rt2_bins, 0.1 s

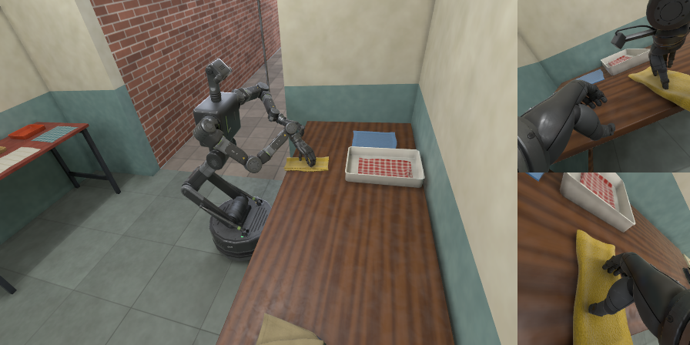R 537 3 20, -2 -5 -100, 91 -41 0, 80, tips 15 0 125, 21 94 126, 4 94 125, -13 95 122, -27 94 107. L 432 213 67, 40 -34 -85, -91 0 -42, 47, tips 15 -16 124, 21 -78 125, 4 -78 125, -12 -79 122, -27 -80 109. Base. Camera 829 -1388 986, -33 74 -58, 94 31 -13

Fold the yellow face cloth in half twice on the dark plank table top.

0 127 128 128 128 128 124 43 127 128 127 128 128 128 128 128 128 128 128 128 128 128 128 128 128 128 128 128 128 131 128 128 128 128 128 128 128 128 128 128 128 128 128 128 128 128 128 128
